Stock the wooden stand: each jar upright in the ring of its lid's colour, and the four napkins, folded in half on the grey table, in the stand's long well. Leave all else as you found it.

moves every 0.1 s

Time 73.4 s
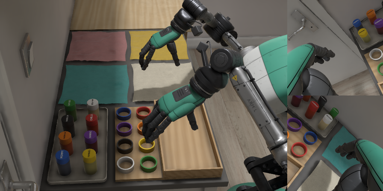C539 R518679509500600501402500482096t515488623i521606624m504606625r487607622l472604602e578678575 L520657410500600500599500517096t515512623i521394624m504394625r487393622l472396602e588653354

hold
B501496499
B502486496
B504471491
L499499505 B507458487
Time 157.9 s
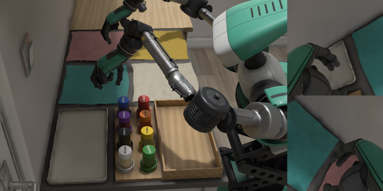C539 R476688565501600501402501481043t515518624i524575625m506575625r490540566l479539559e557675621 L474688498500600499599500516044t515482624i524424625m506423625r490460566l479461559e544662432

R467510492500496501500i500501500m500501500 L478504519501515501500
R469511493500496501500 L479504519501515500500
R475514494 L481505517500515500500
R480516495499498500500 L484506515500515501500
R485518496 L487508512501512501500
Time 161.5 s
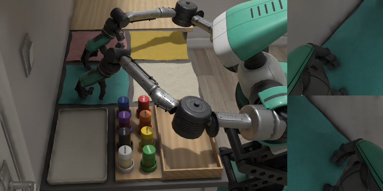C539 R457715559500600500403500475044t515517624i524576625m506576625r490540566l478539560e548683614 L458713511500600500598500480044t515482624i524424625m506423625r490460566l479461559e537677440

R500501500 L501501500
L500502500
R500501500
hold
R501500500 L501500500
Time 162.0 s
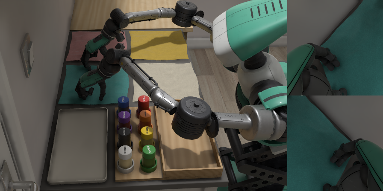C539 R456716559500600500403500475044t515517624i524576625m506576625r490540566l478539560e548683614 L458714511500600500598500480044t515482624i524424625m506423625r490460566l479461559e537677440

hold
hold
R500500500
R500501500 L500501500
hold
R501501500 L500501500
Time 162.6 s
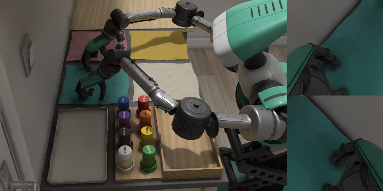C539 R456716559500600500403500475044t515517624i524576625m506576625r490540566l478539560e548683614 L458714511500600500598500480044t515482624i524424625m506423625r490460566l479461559e537677440

hold
R500501500
L501500500
hold
Rt500500501
L500500500
R500502500 L500501500
hold
L500502500m500501500
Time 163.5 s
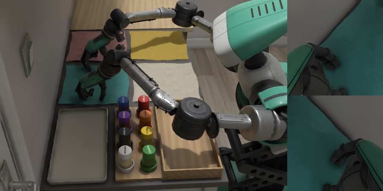C539 R456716559500600500403500475044t515517625i524576625m506576625r490540566l478539560e548683614 L459715511500600500598500480044t515482624i524424625m506423625r490460566l479461559e537678440

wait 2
Rt500503499i500499500m500499500 Lt500497500i500501500
Rt500508499i500496500m500497500r500501499l501500498 Lt501489498i499505499m500505499r500500498l500500499
Rt501513498i499494499m500495499r500500497l501500497 Lt501482497i499508499m500508498r500500497l500500497
Rt501515498i499494499m500494499 Lt501481496i499510499m500509498l501500497
Rt502521495i499491498m500491497r500500497l501500497 Lt501483496i499512499m500510498r500500497
Rt501515496m500493498r500500497 Lt499512503i501500501m500497502r500500502l500500502
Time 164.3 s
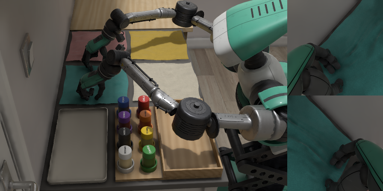C539 R457716559500600500403500475024t516530623i523569624m506569624r490540563l479539557e548683614 L459715511500600500598500480016t516462621i523431625m506433623r490460563l479461556e537678440

Rt501510497i500494499m500494499l501500498 Lt499512504i501498501m500496502l500500503
R501501500t500500501i500496500m500498501r500500497l500500498 Lt499514504i501498501m500496502r500500502l500500502
Rt500499501l500500498 Lt500503501i501500501m500502501r500500501l500500501
Rt499498502r500501497l500500498 Lt500503500m500502500
Ri500497500m500499500l500501498 Lt499500500i500502500m500502500
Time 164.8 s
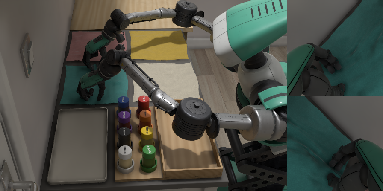C539 R456716559500600500403500475012t516537622i523565624m506564624r491540558l479539553e548683614 L458715511500600500598500480028t515474624i524432626m506431625r490460566l479461559e537678440

Lt500496499
Rt500498501i500498500m500499501r499501499 Lt501490498i499505499m500504499r500499498l500500499
Rt500497501m500500501r499502500l500501500 Lt501485496i499508498m500506498r500500497l501500497
Rt500499501i500498500r499501501l500501501 Lt501484495i499509497m500507497
Rt500501500i500497500m500499500 Lt502482494i499512497m499509497r500500497
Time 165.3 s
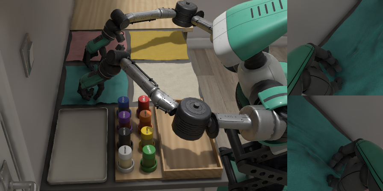C539 R456716559499600500403499475013t516536623i523564625m506564624r490542558l478541553e548683614 L459715511500600500598500480005t516458620i523438624m506438623r490460563l479461557e537678440

Rt500504499i500496499m500497499 Lt501491497i499507498m499505498r500500497l500500498
Rt501510496i499492498m499494498 Lt499513505i501498502m500498503r500500503l500500503
Rt501515494i499489497m499492497r500501499l500500499 Lt499510504i500497501m500497502r500500503l500500503
Rt502518493i499488497m499491497r500501498 Lt498512505i501496502m501497503r500500504l500500504
Ri499491497m500493497l500501498 Lt499503501
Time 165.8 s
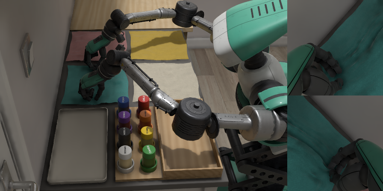C539 R457716559500600500403500475000t516546620i523558624m505556622r490543557l478541552e548683614 L459715511500600500598500480009t516464623i523440624m506439624r491460565l479461559e537678440

Rm500494498 Lt500494498i500501500m500502499r500499499l500500499
Rt501512495i498491497m500494498 Lt501485495i499506498m500507497r500500497l500500497
Rt502513494i498489497m500493497r500501499 Lt503477490i498510496m499511495
Rt502514494m500492497 Lt502481492i499510497r499500497l501500497
Rt502515493i499488496 Lt502487494r500500497
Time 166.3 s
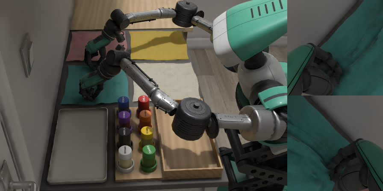C539 R457716559500600500403500475000t516546620i523557625m506555623r490543556l478542551e548683614 L459715511500600500598500480000t516451619i523443623m505446622r490460562l479461556e537678440

Rm499492497 Lm500505498r500500497l501499498
Rt502516492i498487495m499491496 Lt499510505i501499502m501498504r500500505l500500504
Lt499508505i500500502
Rt502517492 Lt499506504i500501501m501500502
Lt500500502i500503501m500504501
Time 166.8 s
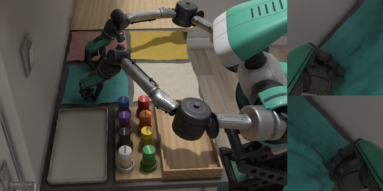C539 R457716559500600500403500475000t516546621i523557624m505554623r490543556l478542551e548683614 L459715511500600500598500480000t515458624i523444625m506445625r490460566l479461559e537678440

Lt500497500i500504500m500505500
Rm500491496 L500501500t500495500i500505500m500505500
L501500500500500501500i500506499m500506499
L502498501i500506499
Rt502517492i498487495 L502496501500500501500i500504499m499503499
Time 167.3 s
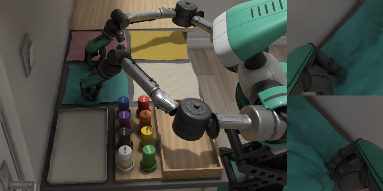C539 R456716559500600500403500475000t516547621i523557625m506554624r490543556l478542551e548683614 L459714511499600500598501480000t515458626i525449626m507450626r490460566l479461560e537677439

L501495500500500501500t500503500i501496501m500495500
L501496500500500501500t500516501i501484502m500486500
Lt500526500i500475501m501475500
Rt502518491 L500499500t500523499m500481499
Lt500514498i499484497m499485499
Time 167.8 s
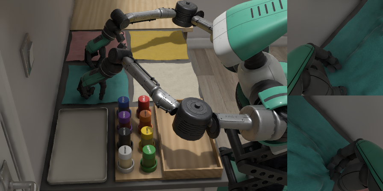C539 R456716559500600500403500475000t516547621i524556625m506554624r490543556l478542551e548683614 L459713511498600500598502480039t515482626i524428627m507427626r490460566l479461560e537677439

hold
hold
Lm500499500
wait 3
L500501500
hold
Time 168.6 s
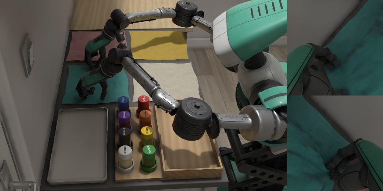C539 R456716559500600500403500475000t516547621i524556625m506554624r490543556l478542551e548683614 L459713511498600500598502480048t515485624i524422625m506422625r490460566l479461560e537677439

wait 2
L500501500
L500502500
L501505500e501498498
L502507500
L502506500
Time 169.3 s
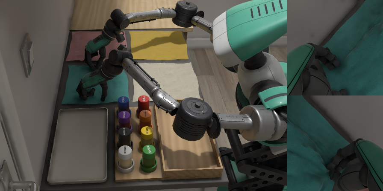C539 R457716559500600500403500475000t516547621i524556625m506554624r490543556l478542551e548683614 L459715511498600500598502480047t515484624i524422625m506422625r490460566l479461560e537677438

L501506500
Rm499490495
Lt500501500
Lt500496500i499503500m500503500r500500499l500500499
L500506500500500501500t501491499i499505499m500505499r500500497l500500497
Lt501488498i499506499m500506498
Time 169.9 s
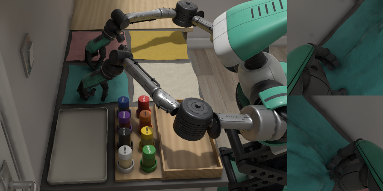C539 R457716559500600500403500475000t516547621i524556625m505554624r490543556l478542551e548683614 L460715511498600501598502480043t514482624i523425625m506424625r490460565l479461559e537677438

Lt502485498i500507499m500507498r500500497
Lt502483497i500506499m500506498r500500497l501499498
Rm500491495 Lt502481496i500507499m500506499l501499498
Lt502481496i499507499m500506499r500500497l501499498
Lr500500497l500500498
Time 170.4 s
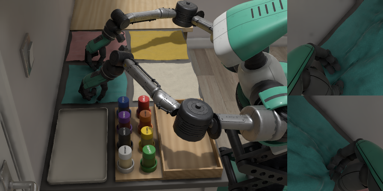C539 R457716559500600500403500475000t516547621i524556625m505554624r490543556l478542551e548683614 L460715511497600501598503480015t516464621i523434624m506434623r490460561l479460555e537677438

Lt500495500i500504500m500504500l500500498
Lt499503502i500502501m500501501r500499497l500500498
Lt499506503l500499498
Lt499506503i500501501m500500502
Lt500505501m500499501r499500500
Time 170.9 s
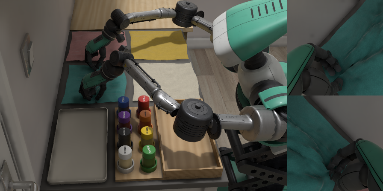C539 R457716559500600500403500475000t516547621i524556625m505554624r490543556l478542551e548683614 L460715511496600501598504480012t516463622i523436624m506436623r490459557l479459552e537677438

Lt500506501i501498500m500498501r500501502l500500501
Lt499510502i501496501m500496501r500501506l501502506
Lt499510502m500496501l500502504
L500504500t499511502i500495501m500496501
Lt499512502i500495501r500500502l500500502
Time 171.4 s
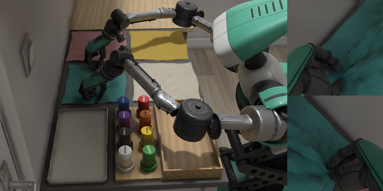C539 R457716559500600500403500475000t516547621i524556625m505554624r490543556l478542551e548683614 L460715511497600501598503481018t516467623i523435625m506433625r490460563l478461556e538677438

Lt499513503i500494501m500497501r500500502
Lt499513503r500500502
Lt499504501i500499500m500501500r500499502l500500502
Lt500498500i500505499m500504499r500499500l501500500
Lt500493498i500507498m500506498r500500497l500500498
